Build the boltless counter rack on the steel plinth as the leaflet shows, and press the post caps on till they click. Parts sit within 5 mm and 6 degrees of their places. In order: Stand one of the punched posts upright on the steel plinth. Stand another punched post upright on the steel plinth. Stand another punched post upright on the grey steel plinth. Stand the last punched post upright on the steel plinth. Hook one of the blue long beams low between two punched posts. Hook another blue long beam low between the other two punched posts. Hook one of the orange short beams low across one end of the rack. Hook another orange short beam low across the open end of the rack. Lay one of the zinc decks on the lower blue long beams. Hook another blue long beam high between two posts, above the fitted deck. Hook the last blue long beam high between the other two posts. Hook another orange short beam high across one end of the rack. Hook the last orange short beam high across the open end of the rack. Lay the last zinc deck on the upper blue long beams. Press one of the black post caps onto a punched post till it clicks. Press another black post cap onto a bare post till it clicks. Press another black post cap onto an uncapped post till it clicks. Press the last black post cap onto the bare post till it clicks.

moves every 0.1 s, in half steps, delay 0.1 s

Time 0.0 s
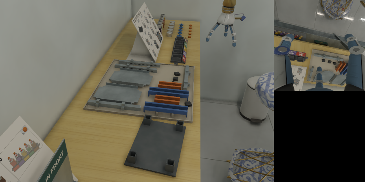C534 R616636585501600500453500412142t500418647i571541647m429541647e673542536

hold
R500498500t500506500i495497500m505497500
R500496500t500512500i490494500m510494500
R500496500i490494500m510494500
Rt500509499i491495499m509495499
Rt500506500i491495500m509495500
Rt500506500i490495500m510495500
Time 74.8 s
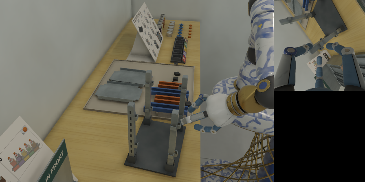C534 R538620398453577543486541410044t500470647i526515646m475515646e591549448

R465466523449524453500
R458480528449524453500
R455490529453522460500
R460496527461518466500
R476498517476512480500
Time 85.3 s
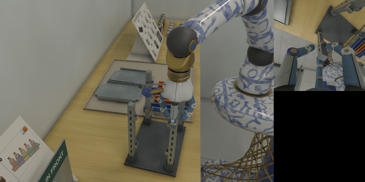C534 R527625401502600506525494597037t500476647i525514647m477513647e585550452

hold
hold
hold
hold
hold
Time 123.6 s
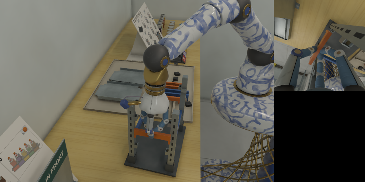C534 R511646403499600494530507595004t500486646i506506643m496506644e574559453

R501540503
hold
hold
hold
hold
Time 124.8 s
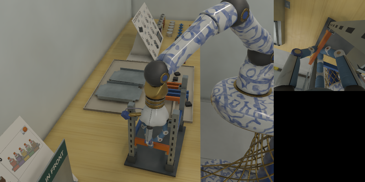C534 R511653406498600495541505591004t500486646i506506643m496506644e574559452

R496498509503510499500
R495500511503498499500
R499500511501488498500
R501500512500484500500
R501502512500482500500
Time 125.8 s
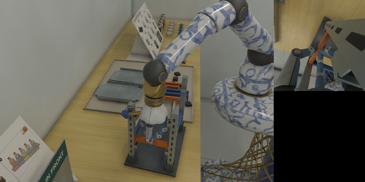C534 R511656410499600497532504595004t500486646i506506643m496506644e573559454

R500516500
R502510501
hold
R500500500
hold
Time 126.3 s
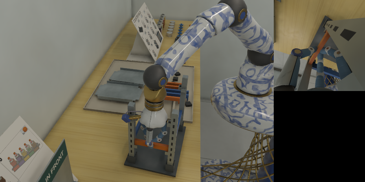C534 R511659410499600497531504595004t500486646i506506643m496506644e572560454

hold
Rt500511495i490493493m511492492
Rt500501500i499500500m501500500
Rt500499500i501500500m499500500
Rt500498500i501501500m499501500
Rt500498499i501500499m499500499
Rt500498499i502501499m498501499
Rt500498500i502501500
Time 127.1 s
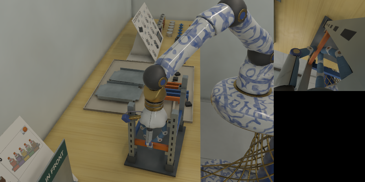C534 R511659410499600497531504595011t500482646i509508643m493508645e572560454

Rt500498500
Rt500500501m498500500
Rt500501500i503501501m494502501
Rt500501500i505501502m493501502
Ri505501502m493501502
Ri504501502
R500490500t500498500i503501501m496501500
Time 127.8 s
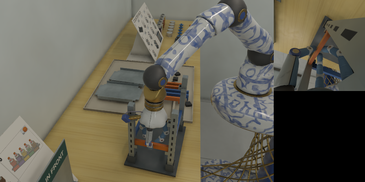C534 R511659410499600497531504595019t500482646i514509646m486509646e572560454

R500474500
R500458500499500502500m498501500
R502450501i501500500
R502440501
R500426500
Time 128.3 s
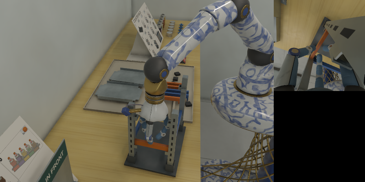C534 R511649410498600496531504595024t500480646i517510646m483510646e576556456

R499414502
R501406503
R500402500
R500402500
R505418522501486498500
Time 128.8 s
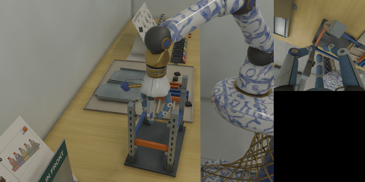C534 R511624410498600496531505595024t500480646i517510646m483510646e580551458

R514446560499464497500
R521470590499450497500
R524488607501446498500
R527496610501446498500
R527500615501446498500
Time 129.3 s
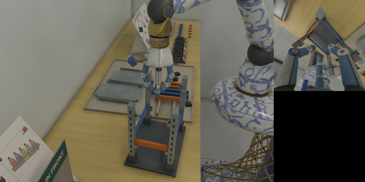C534 R516614430500600495493505600024t500480646i517510646m483510646e588539473

R527500615501444498500
R527500615501440498500
R526502612503436499500
R523502609503432499500
R522500602502430496500
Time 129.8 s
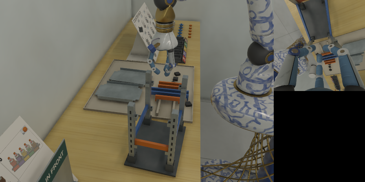C534 R524614461503600496441505580024t500480646i517510646m483510646e599533486

R522500597502428496500
R520504592503428499500
R520510587503428499500
R518520578502428496500
R513534566502428496500
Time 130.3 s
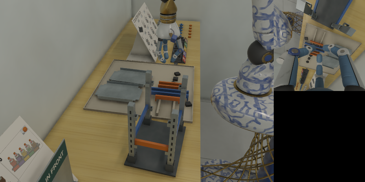C534 R530615486506600500403506525024t500480646i517510646m483510646e605531491

R511552552501426498500
R509570537501426498500
R507582528503428499500
R506590520502428501500
R504592515500428500500
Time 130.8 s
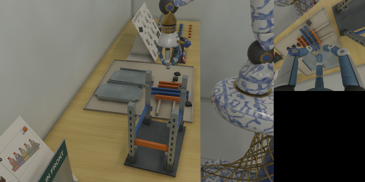C534 R533633498507600505410508457024t500480646i517510646m483510646e600532494

R504594515501428498500
R504596515500430500500
R506594516500430500500
R506588516500432500500
R503578512502440501500
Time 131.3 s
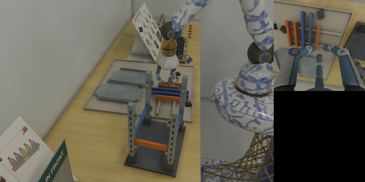C534 R534659502504600508457509410024t500480646i517510646m483510646e587538498

R500554509501458503500
R501522503499482502500
hold
hold
R500500500
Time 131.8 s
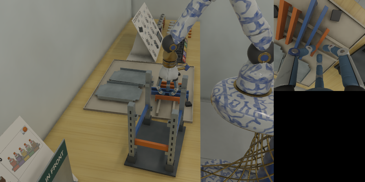C534 R534669504502600508481508402024t500480646i517510646m483510646e583541500

hold
hold
hold
R502514501
R504528502
R504530502
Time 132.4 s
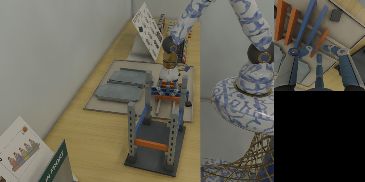C534 R535672504502600508480508402024t500480646i517510646m483510646e581542500

R504526502
R502524501
R499522502
R499514502
hold
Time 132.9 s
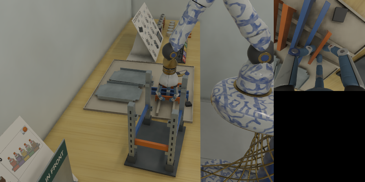C534 R535678504502600508480508402024t500480646i517510646m483510646e576545500

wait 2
Rt500502500i498499500m501499500
Rt500504500i496498500m503498500
hold
R502500501501500498500t500504500i496498500m504498500
Rt500504500i496498500m504498500
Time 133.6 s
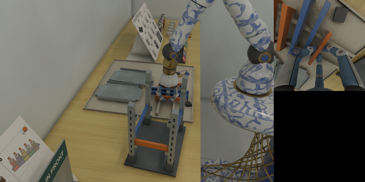C534 R535678504502600508480509402017t500483646i514508647m485509646e576545500

R500500500t500500501i501500500m504498500
Rt500499500i501500500m504497500
Rm504497500
Rm504497500
Rt500506498i495497498m504497498
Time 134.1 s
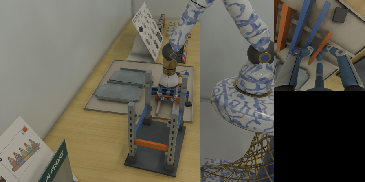C534 R535678504502600509480509402014t500482647i514508647m490507647e576545500

Rt500514494i485491492m513492491
Rt500522489i477486484m521487483
Rt500522488i479486484m521485482
Ri481486485m520485484
Rm520485484
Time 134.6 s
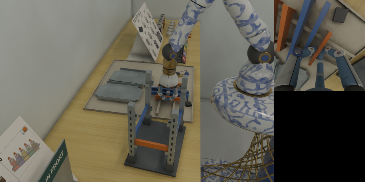C534 R535678504502600509480509402005t500486646i506506644m495506644e576545500

hold
hold
R500486500
R500470500
R500452500
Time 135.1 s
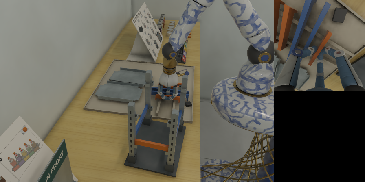C534 R535675504502600509480509402005t500486646i507506644m496506644e578544500

R499438497
R498426486500502500500
R496418471
R491412454500504500500
R488410441498504499500
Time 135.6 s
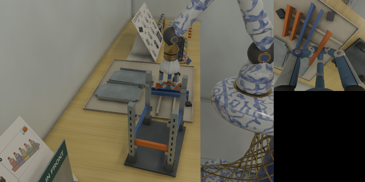C534 R534654498501600509478509403004t500486646i507506644m496506644e592536497

R486412436499504497500
R485412433499504497500i481487485
R485412433498504499500
R487410434498504499500
R487410434499504497500
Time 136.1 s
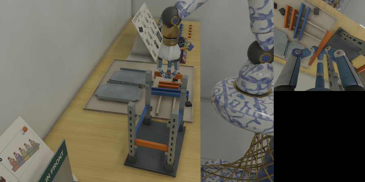C534 R530630481502600508475509404004t500486646i507506644m496506644e601532491

R487416434499504497500
R486442438498506499500
R488476446498506499500
R491532467
R496576489
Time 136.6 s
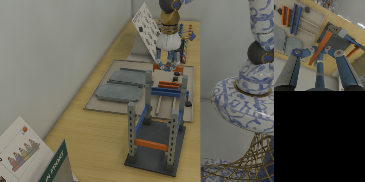C534 R527620466504600508471508405004t500486646i507506644m496506644e598533489

R500576500
R500552500
R500536500
R500538500
R500560500
